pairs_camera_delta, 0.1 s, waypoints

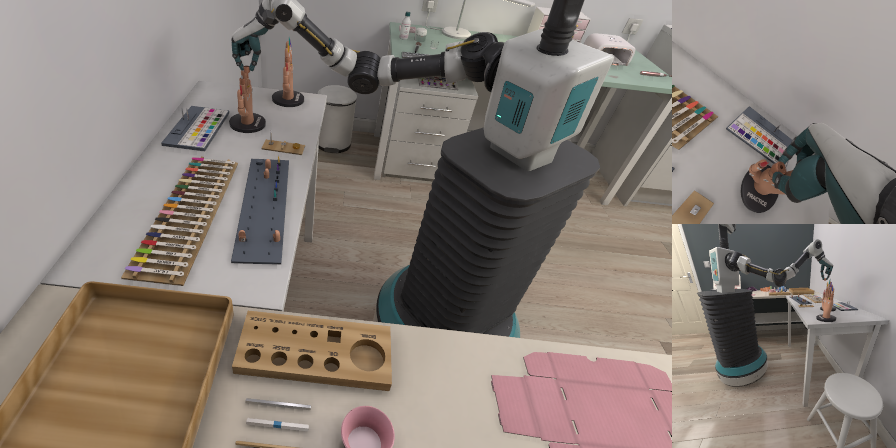R -266 -472 1256, -8 75 66, -99 -10 0, 4, tips 15 34 124, 16 61 125, 7 45 63, -10 42 56, -22 42 51. Base. Camera 1516, 8 -74 -66

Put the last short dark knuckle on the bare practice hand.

position x=-9 y=-42 z=+35 rotation rx=+0.3 ry=+0.5 rz=+0.7 grip=-4 thumb thumb_x=+1 thumb_y=+10 thumb_z=-3 index index_x=+2 index_y=-10 index_z=-4 middle middle_x=+0 middle_y=+0 middle_z=+0 ring ring_x=+0 ring_y=-1 ring_z=+1 little little_x=+1 little_y=-1 little_z=+0 | base forward=+0 left=+0 turn_left=+0.0
